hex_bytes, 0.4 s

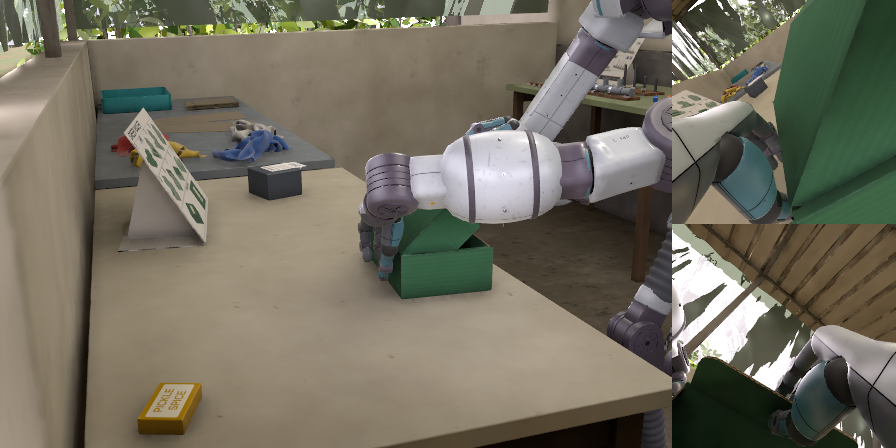R 244 279 1401, -96 20 -17, -20 -98 -3, 11, tips 22 33 153, 30 65 155, 6 63 154. L 68 456 1313, -5 97 25, 19 26 -95, 44, tips 21 -26 153, 30 -90 154, 6 -90 154. Base. Camera 1285, -1 28 96, 100 3 0

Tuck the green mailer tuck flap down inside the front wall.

800800800800800800FFF81D91B7A47F37437AE80B7987CF800800800800800800A34800800800800800800800800800800800800
